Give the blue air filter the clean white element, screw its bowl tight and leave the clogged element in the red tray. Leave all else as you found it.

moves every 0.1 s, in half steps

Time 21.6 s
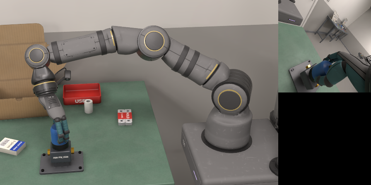C529 R447678512500600501543501410037t515514605i522563605m505564605e509627547

Ri496479494m500481494
hold
hold
R500500502500500500500
hold
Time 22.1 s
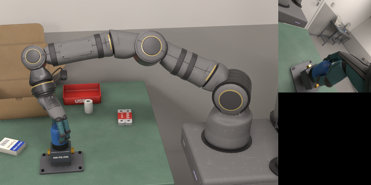C529 R447678512500600500552500415037t515514605i521564605m505564605e508629546

hold
R500498502
R500500500500500500500
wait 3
R498496502t500531490i497483496m500485495
R498494502500504498500t499513498i499494499m500494499
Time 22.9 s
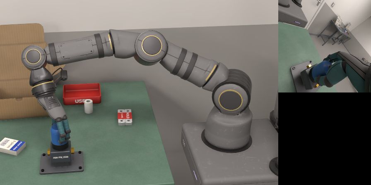C529 R447678512500600500552500415038t515514605i521564605m505564605e508629546

R498494504500518498500t500499500i500501500m500501500
R498494502500538500500t500499500i500501500
R498496502500572500500t500498500i500501500m500501500
R500498502500602500500t500498500i500501500m500502500
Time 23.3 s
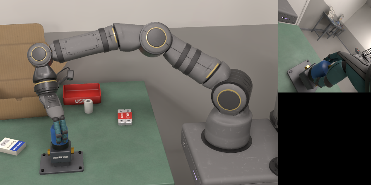C529 R447678512500600501528501404043t514511605i522566606m505566605e511624549

R502500502500622500500t500495500i500504500m500505500
R502500502500630502500t500493500i499507500m500506500
R502502502500630502500t499497500i499504500m500503500
R502502504500632502500t499500500i499501500
